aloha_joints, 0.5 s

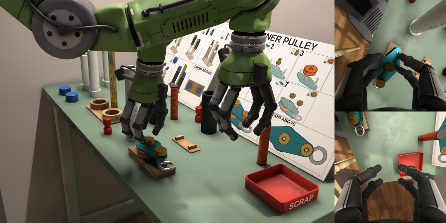R joints 1 8 26 73 129 136 112, 535 -203 160, 0 0 -100, 96 28 0, 36, tips 19 -26 147, 18 26 147, -18 26 146, -18 -26 147. L joints -41 0 18 79 131 133 42, 355 -35 78, -11 10 -99, 64 77 1, 35, tips 18 26 147, 18 -25 147, -18 -26 146, -18 25 146. Torso joints 817. Base. Camera 325 -807 455, 10 92 -39, 99 -11 0
[-0.708, 0.000, 0.318, 1.375, 2.281, 2.321, 0.729, 0.28, 0.018, 0.026, 0.147, 0.018, -0.025, 0.147, -0.018, -0.026, 0.146, -0.018, 0.025, 0.146, 0.012, 0.148, 0.453, 1.265, 2.253, 2.370, 1.958, 0.29, 0.019, -0.026, 0.147, 0.018, 0.026, 0.147, -0.018, 0.026, 0.146, -0.018, -0.026, 0.147, 0.817, 0.000, 0.000, 0.000]

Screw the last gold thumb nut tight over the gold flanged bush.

[-0.700, 0.023, 0.270, 1.372, 2.339, 2.270, 0.935, 0.28, 0.018, 0.025, 0.147, 0.018, -0.025, 0.147, -0.018, -0.026, 0.146, -0.018, 0.026, 0.146, 0.012, 0.148, 0.453, 1.265, 2.254, 2.370, 1.958, 0.29, 0.019, -0.026, 0.147, 0.018, 0.026, 0.147, -0.018, 0.026, 0.146, -0.018, -0.026, 0.147, 0.817, 0.000, 0.000, 0.000]
